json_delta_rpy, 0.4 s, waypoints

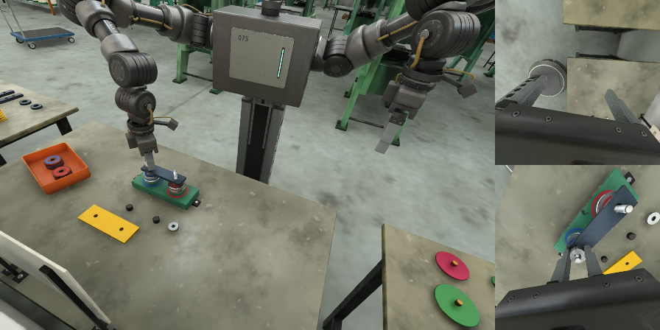R 513 -222 104, 0 0 -100, 69 73 0, 26. L 439 389 339, 0 0 -100, 96 -28 0, 110. Base. Camera 981 189 612, -74 -16 -65, -29 95 10

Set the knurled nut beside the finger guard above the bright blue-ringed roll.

{"right": {"position": {"x": 1.9, "y": 0.4, "z": -1.2}, "rotation": {"roll": -0.1, "pitch": 0.0, "yaw": -52.1}, "grip": 0.00}, "left": {"position": {"x": 0.9, "y": -0.1, "z": -0.5}}}
